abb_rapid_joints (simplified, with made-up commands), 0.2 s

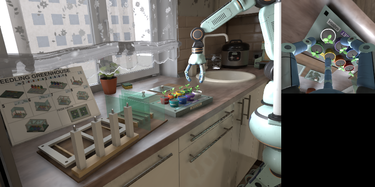R joints -31 4 114 -4 57 -61, 339 195 141, 0 -1 -100, -6 100 -1, 64, tips 0 -40 146, 35 20 147, -35 20 146. Torso joints 304. Base. Camera -251 1159 397, 72 -63 -28, -67 -74 -7
MoveAbsJ [-30.6,4.0,114.2,-3.7,57.3,-61.2], v10, fine, tool0;
g_MoveTo 63.8;
Set_thumb [0.0,-39.9,146.5];
Set_index [34.7,19.9,146.6];
Set_middle [-34.6,19.9,146.2];
Set_torso [304.4];
Set_base [0.0,0.0,0.0];

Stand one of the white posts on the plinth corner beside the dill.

MoveAbsJ [-30.7,2.4,111.4,-3.5,62.0,-61.3], v150, fine, tool0;
g_MoveTo 64.5;
Set_thumb [0.0,-40.5,146.4];
Set_index [35.5,20.2,146.6];
Set_middle [-34.6,20.0,146.1];
Set_base [0.0,0.2,0.0];
